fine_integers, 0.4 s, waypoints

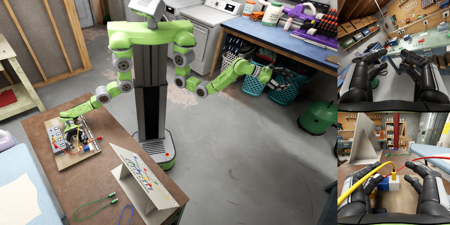R 364 -530 92, 92 39 -6, 39 -92 1, 51, tips 18 -34 146, 18 33 146, -18 33 147, -18 -33 147. L 496 640 542, 54 83 -10, 71 -52 -48, 29, tips 18 23 147, 18 -23 146, -18 -23 146, -18 23 146. Base. Camera 1129 -162 1078, -68 19 -71, 21 98 6
36354,-52991,9172,-20678,-4222,-19532,5090,1846,-3377,14625,1842,3313,14633,-1842,3298,14660,-1842,-3324,14656,49602,64042,54243,-17750,-4485,-12114,2938,1842,2278,14668,1842,-2259,14626,-1842,-2259,14626,-1842,2263,14625,0,0,0

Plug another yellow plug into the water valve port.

31623,-54933,10399,-20762,-4207,-19467,7824,1845,-4863,14637,1842,4622,14626,-1842,4586,14655,-1842,-4611,14650,49564,64073,54231,-17798,-4524,-12116,2946,1842,2348,14695,1842,-2289,14634,-1842,-2289,14634,-1842,2292,14633,-59,-26,1
